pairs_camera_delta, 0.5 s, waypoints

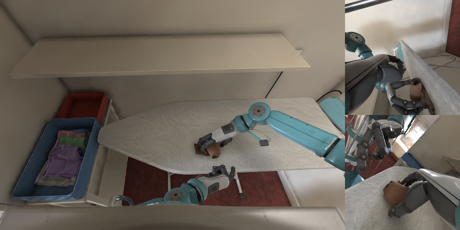R 166 128 639, -19 60 78, -97 3 -26, 78, tips 15 0 125, 21 93 126, 4 94 125. L 158 181 566, 20 -40 90, -98 -3 20, 0, tips 32 -78 94, 29 -110 121, 5 -40 64. Base. Head 0 54. Camera 1503, 0 -58 -81

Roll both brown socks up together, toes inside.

R: position x=+4 y=+1 z=+1 rotation rx=-0.9 ry=-2.5 rz=+3.3 grip=-35 thumb thumb_x=+0 thumb_y=+18 thumb_z=+0 index index_x=+0 index_y=-16 index_z=+0 middle middle_x=+0 middle_y=-16 middle_z=+0 | L: position x=+0 y=+0 z=+0 thumb thumb_x=+0 thumb_y=+0 thumb_z=+0 index index_x=+0 index_y=+0 index_z=+0 middle middle_x=+0 middle_y=+1 middle_z=+0 | base forward=+0 left=+0 turn_left=+0.0
